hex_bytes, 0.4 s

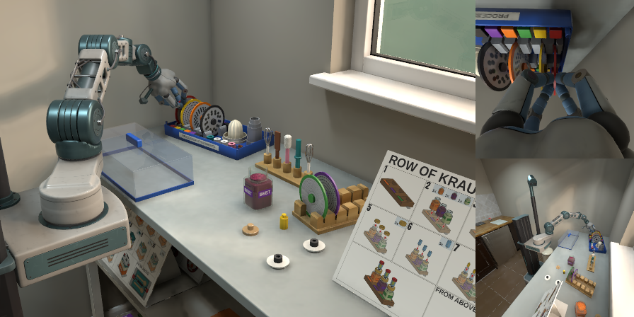R -220 583 1909, 44 76 47, -16 -45 88, 6, tips 0 -12 158, 13 0 158, 0 13 157, -13 0 157. Base. Camera 701, 0 39 92, 100 1 0

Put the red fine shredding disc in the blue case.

82A7DC83F800800800FFF80D80C7F780080080080080E801800800800800800800
